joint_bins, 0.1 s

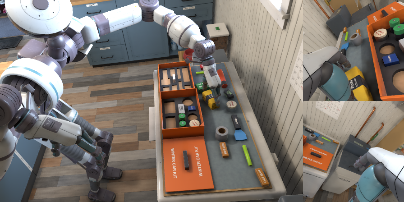R joints 16 76 63 129 91 -106 27, 426 -503 418, 0 -1 -100, 100 0 0, 119, tips 21 -14 152, 30 130 154, 6 130 155. L joints 116 46 -102 90 103 -42 -21, 807 144 62, 1 -1 -100, -52 85 -1, 84, tips 21 13 152, 21 -129 153, 8 -54 93. Torso joints 439. Base. Camera 801 -865 1018, -22 69 -69, 97 19 -13

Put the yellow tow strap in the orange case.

128 128 128 128 128 128 128 255 128 128 128 128 128 128 128 128 128 128 128 128 128 128 128 128 162 128 125 128 128 133 129 128 128 128 128 128 128 128
